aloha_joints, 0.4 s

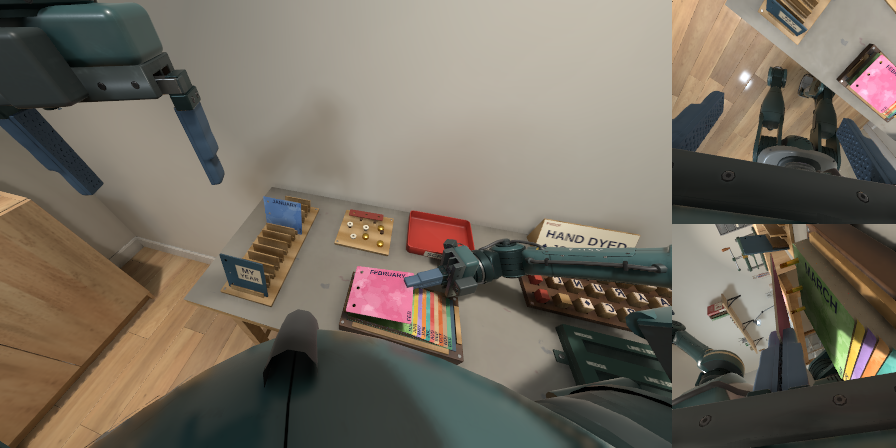R joints 75 76 -120 106 -2 56 -38, 316 -198 104, -3 98 -17, -8 -18 -98, 1. L joints 139 42 -100 114 -47 97 -109, 321 145 400, 0 0 -100, 0 -100 0, 110. Torso joints 400. Base. Head -8 47. Camera 109 -11 528, 68 -10 -73, -14 -99 0
[2.428, 0.729, -1.746, 1.983, -0.829, 1.693, -1.896, 1.00, 1.316, 1.329, -2.099, 1.853, -0.028, 0.975, -0.669, 0.01, 0.400, 0.000, 0.000, 0.000, -0.140, 0.813]

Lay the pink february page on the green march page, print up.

[2.428, 0.729, -1.746, 1.983, -0.829, 1.693, -1.896, 1.00, 1.299, 1.316, -2.096, 1.828, -0.019, 0.987, -0.687, 0.00, 0.400, 0.000, 0.000, 0.000, -0.140, 0.813]
